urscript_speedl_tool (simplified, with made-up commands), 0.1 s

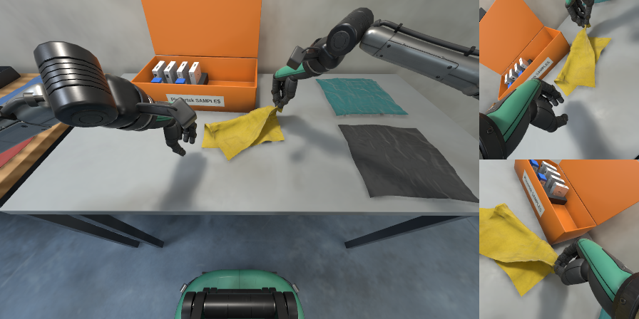R 124 288 421, 1 100 -2, -55 2 84, 0, tips 15 46 121, 18 58 125, 4 55 124, -12 51 122, -28 53 109. L -129 285 257, -1 100 0, -25 -1 -97, 25, tips 15 -27 124, 21 -66 125, 4 -68 125, -12 -68 122, -28 -69 109. Base. Head 0 38. Camera 370, 0 80 60, 100 0 0

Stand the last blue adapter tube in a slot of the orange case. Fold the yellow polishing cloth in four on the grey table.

right: speedl(in_tool([0.000, 0.000, 0.000, 0.00, 0.00, 0.00]), a=5)
right: rq_move(255)
right: set_thumb([0.000, 0.000, 0.000])
right: set_index([0.000, 0.000, 0.000])
right: set_middle([0.000, 0.000, 0.000])
right: set_ring([0.000, 0.000, 0.000])
right: set_little([0.000, 0.000, 0.000])
left: speedl(in_tool([0.124, -0.067, 0.027, 0.04, 0.04, -0.35]), a=5)
left: rq_move(201)
left: set_thumb([0.000, -0.047, -0.010])
left: set_index([0.010, 0.034, -0.010])
left: set_middle([0.000, 0.000, 0.000])
left: set_ring([0.000, 0.000, 0.000])
left: set_little([0.000, 0.000, 0.000])
set_base([0.000, 0.000, 0.00])
set_head([0.00, 0.00])
